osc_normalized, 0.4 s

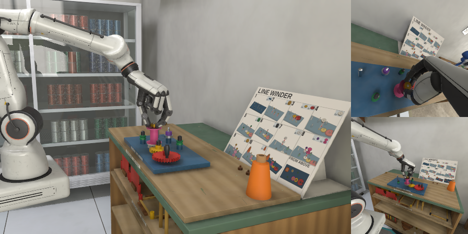R 471 -196 141, 0 0 -100, 74 -67 0, 19, tips 19 46 176, 34 86 178, 8 86 177, -15 61 79, -31 60 72. Base. Camera -91 -1173 389, 55 81 -20, 83 -55 2

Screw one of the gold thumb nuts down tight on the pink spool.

[0.003, 0.003, -0.005, -0.001, 0.008, -0.423, 0.95, 0.000, 0.000, 0.000, 0.000, 0.000, 0.000, 0.000, 0.000, 0.000, 0.000, 0.000, 0.000, 0.000, 0.000, 0.000, 0.000, 0.000, 0.000]
